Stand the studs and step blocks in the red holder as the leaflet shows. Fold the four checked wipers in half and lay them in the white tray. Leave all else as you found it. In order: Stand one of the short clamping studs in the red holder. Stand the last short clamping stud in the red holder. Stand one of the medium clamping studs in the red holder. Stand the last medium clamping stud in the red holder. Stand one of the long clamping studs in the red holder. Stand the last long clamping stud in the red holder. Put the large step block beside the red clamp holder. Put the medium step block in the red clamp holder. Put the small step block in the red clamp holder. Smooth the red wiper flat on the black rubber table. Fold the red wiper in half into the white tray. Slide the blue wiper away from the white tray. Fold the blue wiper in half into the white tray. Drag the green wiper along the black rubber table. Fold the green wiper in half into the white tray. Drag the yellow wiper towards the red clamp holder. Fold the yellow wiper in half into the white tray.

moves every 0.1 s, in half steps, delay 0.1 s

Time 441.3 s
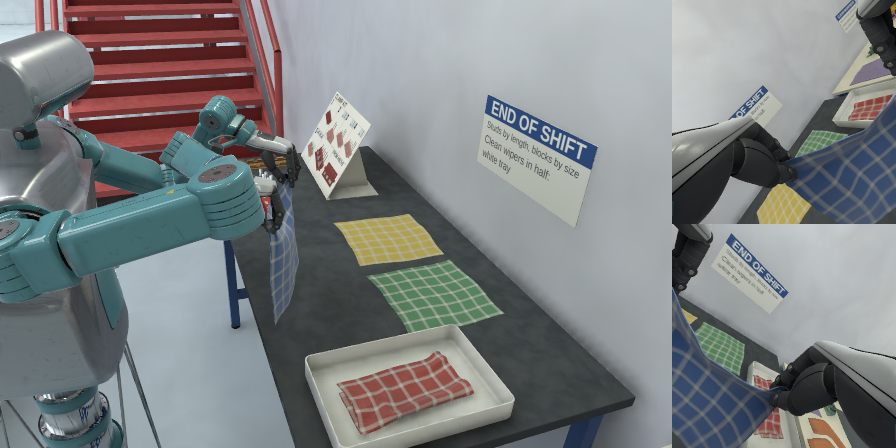C529 R471629484532595497594468490000t516538625i523550626m504547625e463584421 L476628535532595497406532510000t515459625i520447626m503453625e397645561

R455486522501528504500e456442565 L502486514500526503500
R455486522500526503500e455450560 L504488513500528503500
R455486525500526503500e454460559 L504488510500528503500
R456486526501526504500e451464556 L504486510501526501500
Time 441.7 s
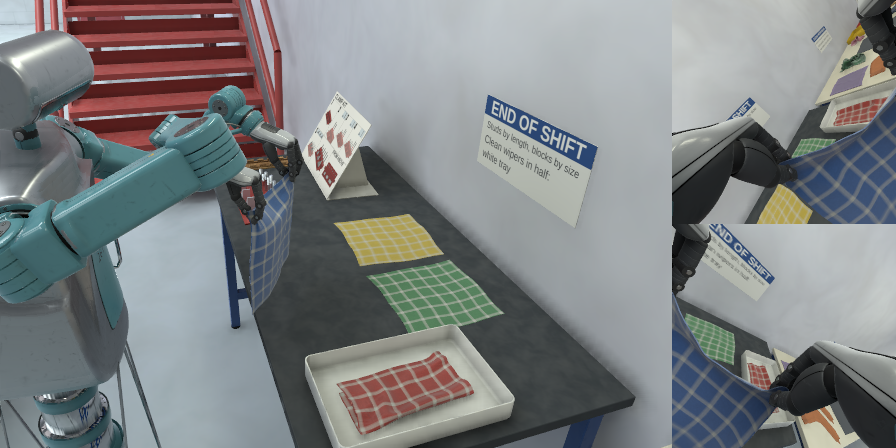C529 R461626488529595492591470472000t516538625i523550626m504547625e455571434 L476626538528596492409529529000t515459625i520448626m503453625e397641565

R458486528501526504500i496488495e450468552 L502486509501526501500
R459486527501526504500e447472551 L502486509500526503500
R462486527500526503500i497487495e450480546 L503488506501526504500
R468488524500522503500e459488538 L501490504501522504500
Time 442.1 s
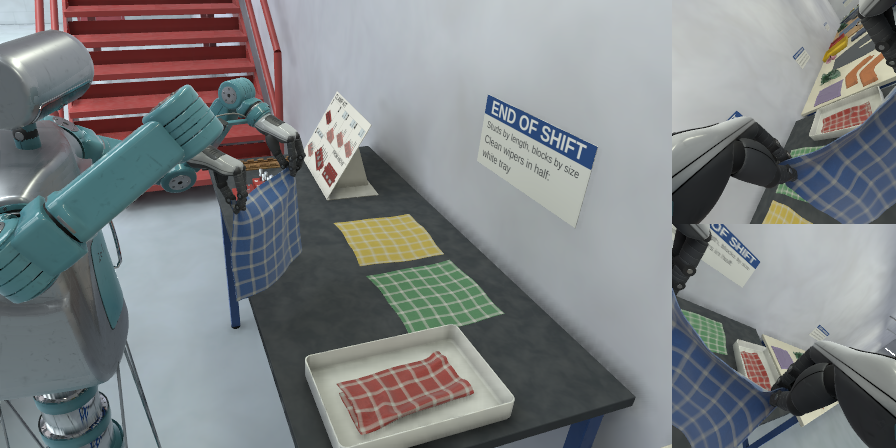C529 R452623494524596487585473454000t515538625i520550626m504546625e444564446 L477623539524596487416528546000t515459625i520448626m503453625e399637567

R475490520500516503500e463490531 L501492501501516501500
R482494513501510501500e474492521 L501494501500512500500
R488496508501508501500e482494513 L500498500500508500500
R496498504
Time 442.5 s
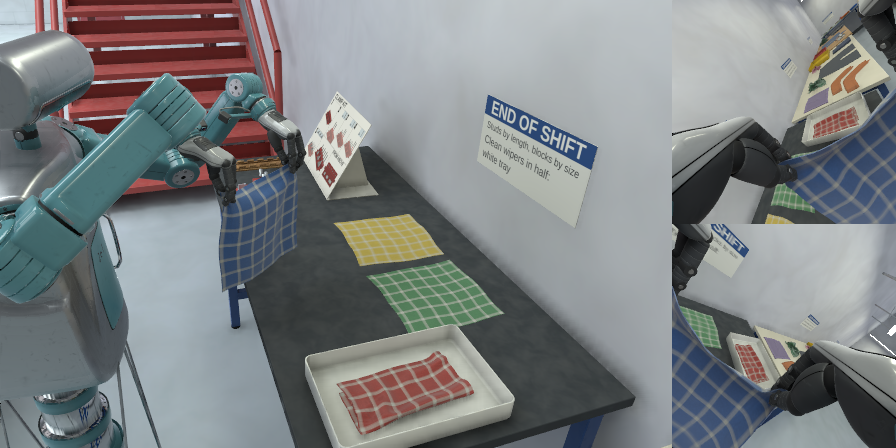C529 R447621498521597485579474444000t516538625i521550625m504546625e435562453 L477621540522596485422526556000t515459625i520448626m503453625e401633567

L500500500
L500500500
hold
hold
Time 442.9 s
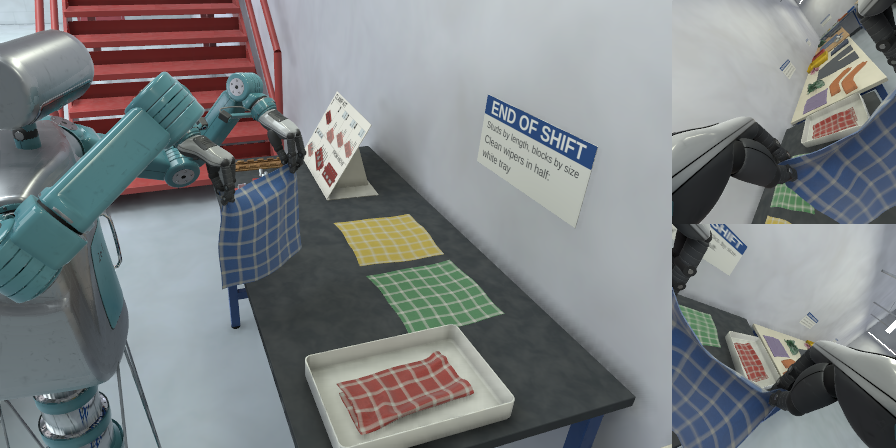C529 R447621498520597485579475444000t516538625i521550625m504546625e435561453 L477621540522596485422526556000t515459625i520448626m503453625e401633567

hold
hold
hold
hold
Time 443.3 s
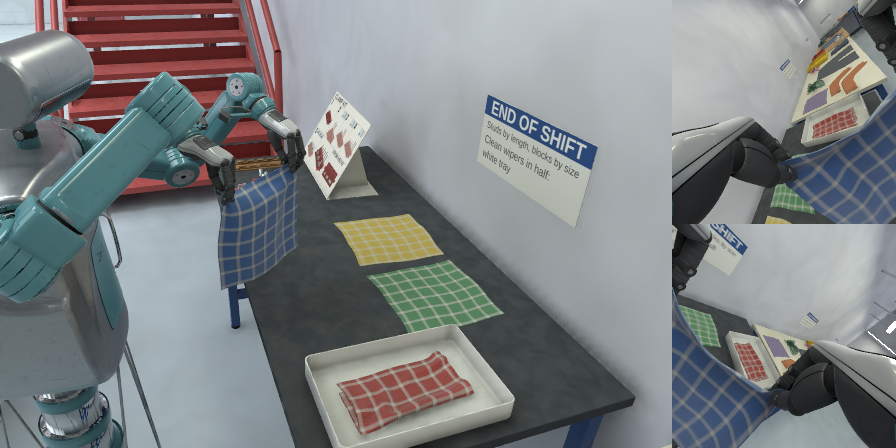C529 R447621498521597485579475444000t516538625i521550625m504546625e435561453 L477621540522596485422526556000t515459625i520448626m503453625e401633567

hold
hold
hold
hold
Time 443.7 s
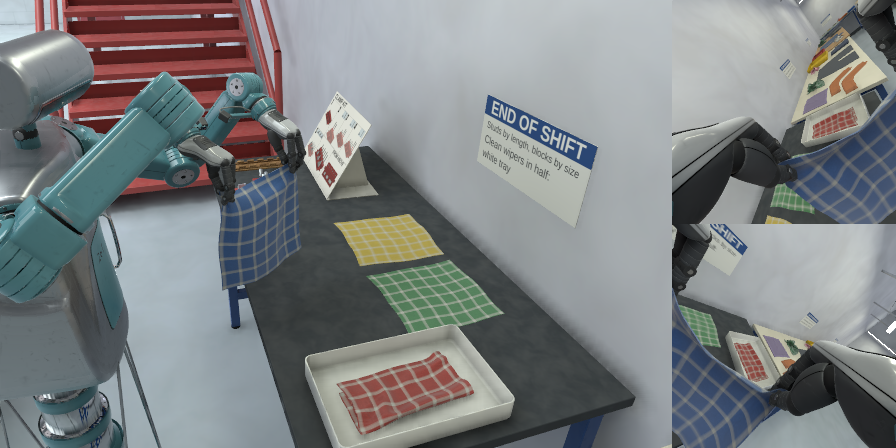C529 R447621498521597485579475444000t516538625i521550625m504546625e435561453 L477621540522596485422526556000t515459625i520448626m503453625e401633567

hold
hold
hold
hold
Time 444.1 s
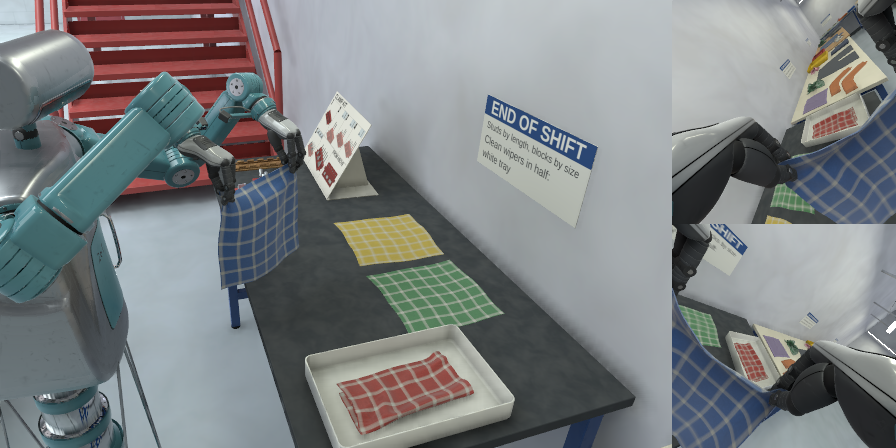C529 R447621498521597485579475444000t516538625i521550625m504546625e435561453 L477621540522596485422526556000t515459625i520448626m503453625e401633567

hold
hold
hold
hold
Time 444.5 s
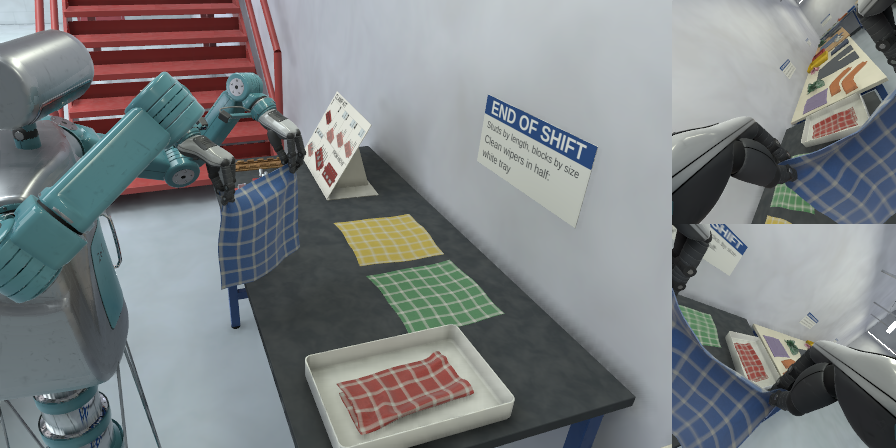C529 R447621498521597485579475444000t516538625i521550625m504546625e435561453 L477621540522596485422526556000t515459625i520448626m503453625e401633567

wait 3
B503501495
B510502485
B520503472
B529504459
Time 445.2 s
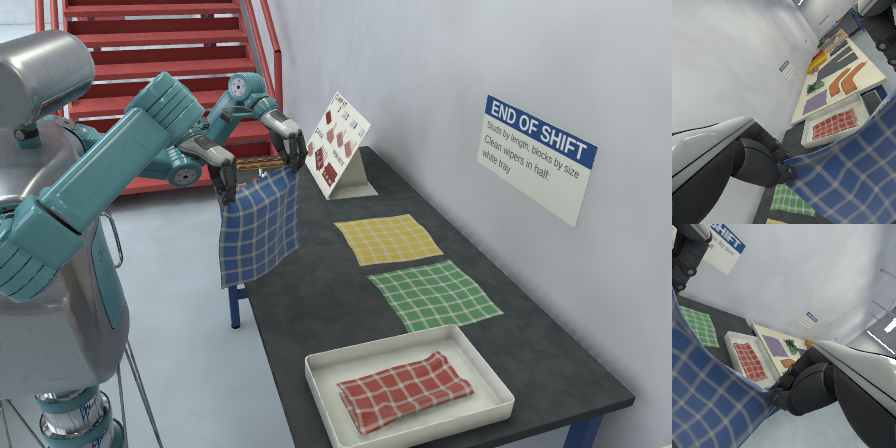C529 R450621497520597484577474442000t516538625i521550625m504546625e438561452 L481621537522596484423527559000t515459625i520448626m503453625e410633567

B536505448
B541506439
R500500500 B546506432
B549506427
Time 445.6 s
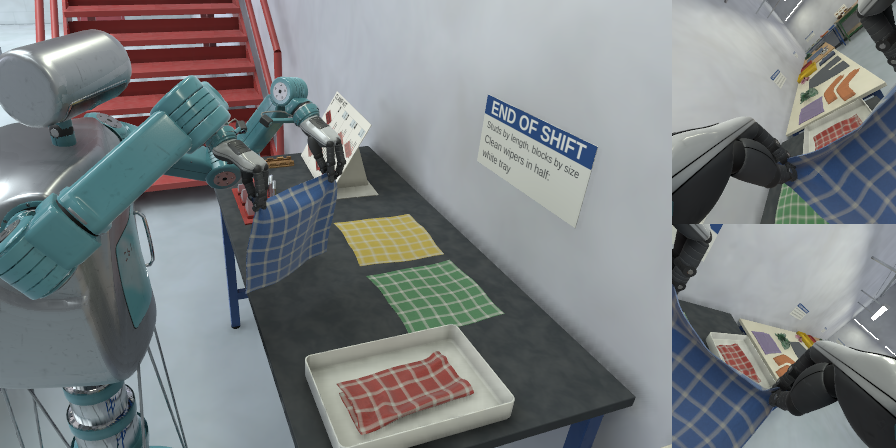C529 R467621490518597482568475431000t516538625i521550625m504546625e448561447 L504621526519596482432526569000t514459625i520448626m503453625e434633566

B551506425
B550506426
B548506430
B544505435
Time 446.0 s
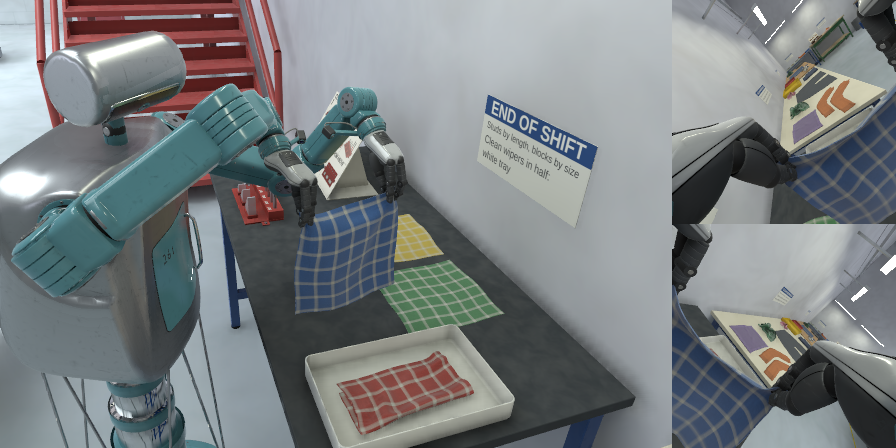C529 R492621474513597478551475418000t516538625i521550625m504546625e464561436 L536621500514597478449526582000t514459625i520448626m503453625e476633555

B538505443
B531504454
R496498501499500499500 B523504466
B515503478
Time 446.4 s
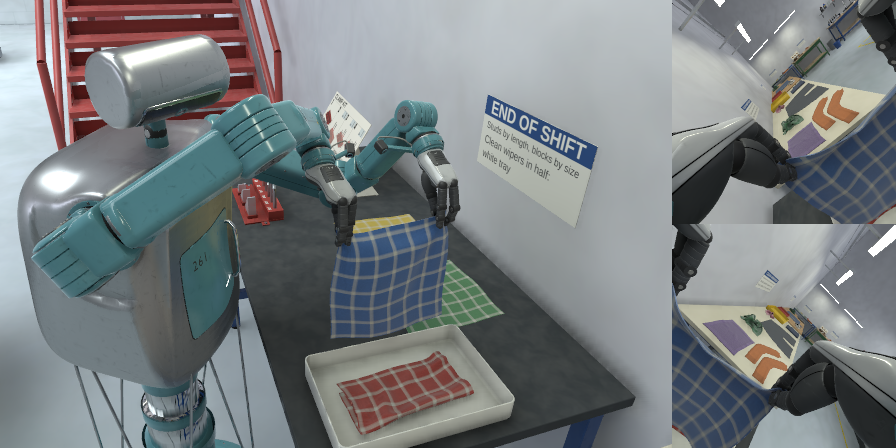C529 R508621457509597476536475410000t517538625i521550625m504546625e474561425 L556621476510597476464526590000t514459625i520448626m503453625e507633540

B506501491
hold
hold
hold
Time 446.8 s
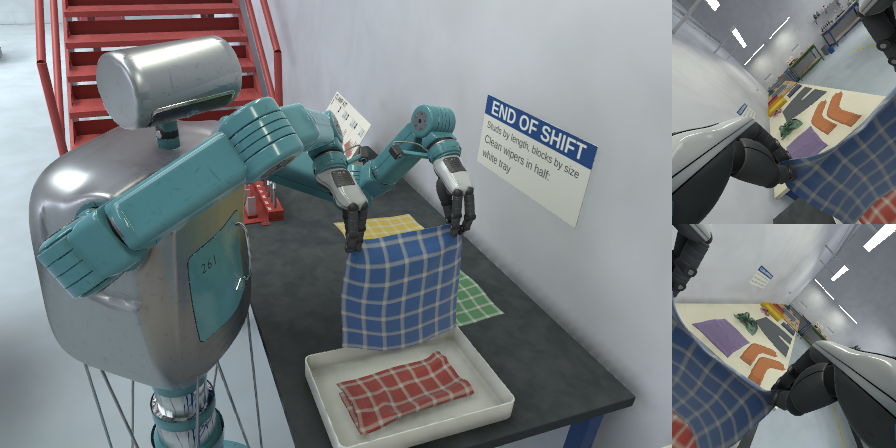C529 R511621453509597476532474409000t517538625i521550625m504546625e476561423 L560621470509597475468526591000t514459625i520448626m503453625e514633536

hold
hold
hold
hold
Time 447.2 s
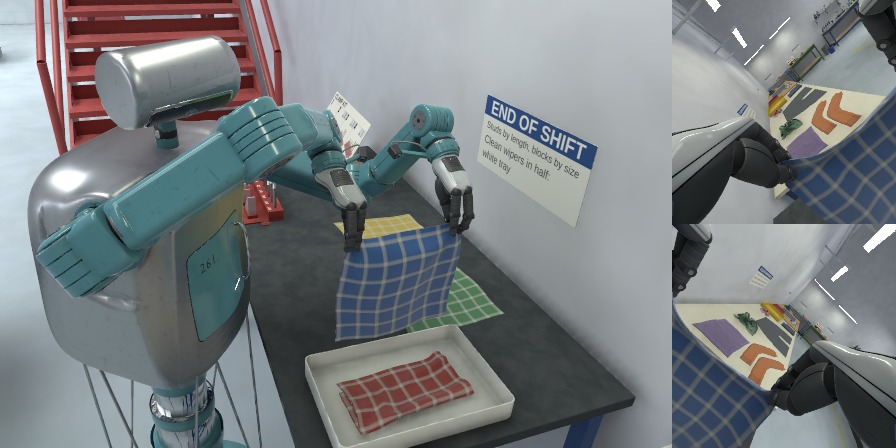C529 R511621453509597475532474409000t517538625i521550625m504546625e476561423 L560621470509596475468526591000t514459625i520448626m503453625e513633536

hold
hold
hold
hold
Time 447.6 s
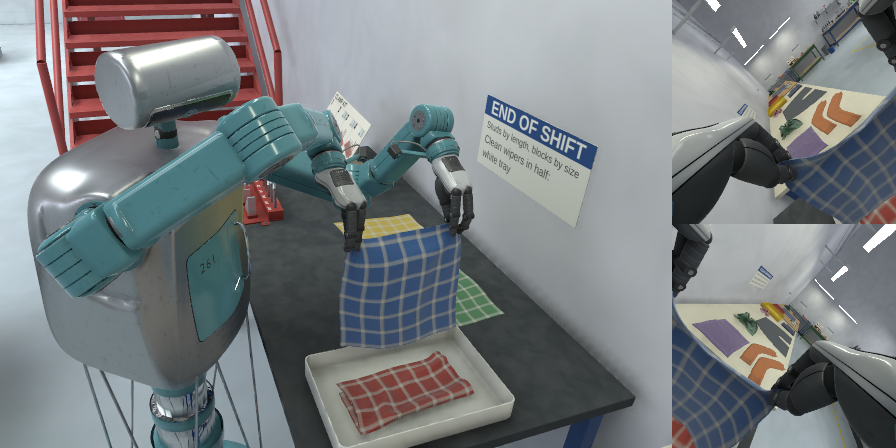C529 R511621453509597475532474409000t517538625i521550625m504546625e476561423 L560621470509596475468526591000t514459625i520448626m503453625e513633536

hold
hold
hold
hold
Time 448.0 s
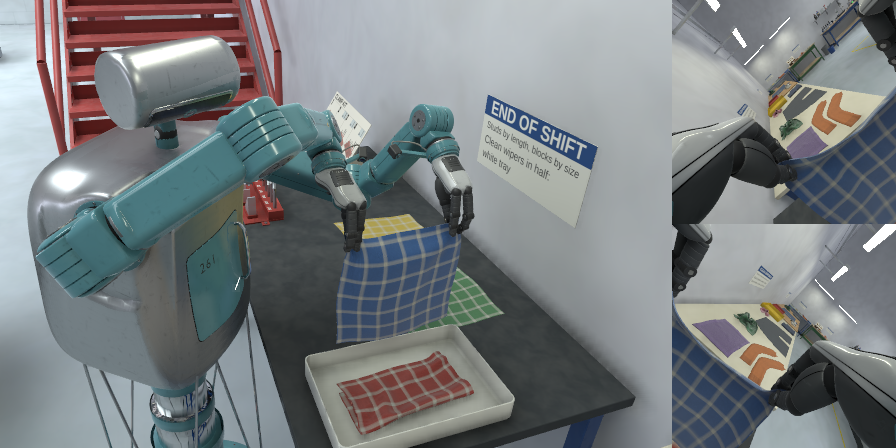C529 R511621453509597475532474409000t517538625i521550625m504546625e476561423 L560621470509596475468526591000t514459625i520448626m503453625e513633536

hold
hold
hold
hold
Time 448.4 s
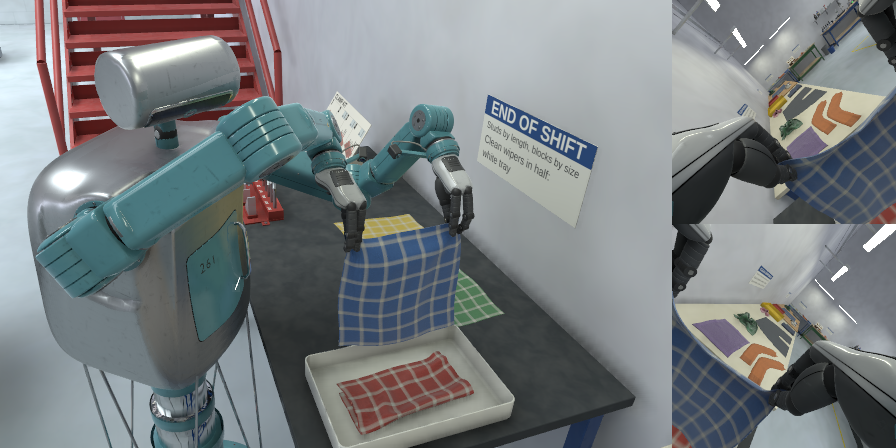C529 R511621453509597476532474409000t517538625i521550625m504546625e476561423 L560621470509596475468526591000t514459625i520448626m503453625e513633536

hold
hold
hold
hold
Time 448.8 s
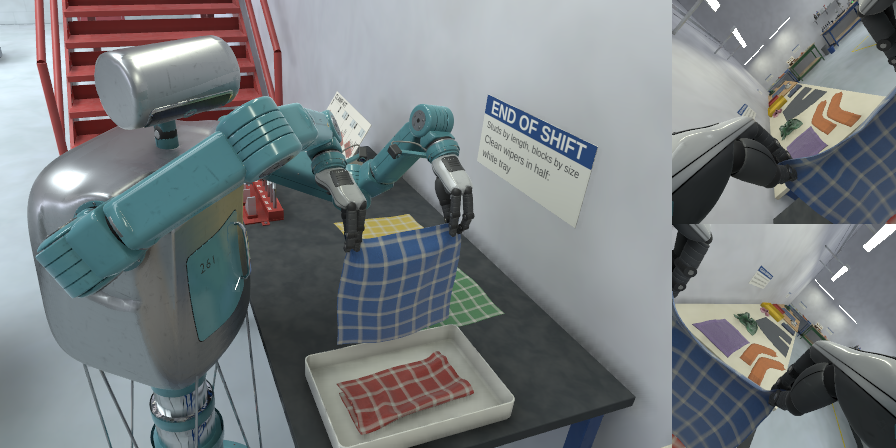C529 R511621453509597476532474409000t517538625i521550625m504546625e476561423 L560621470509596475468526591000t514459625i520448626m503453625e513633536

hold
hold
hold
hold
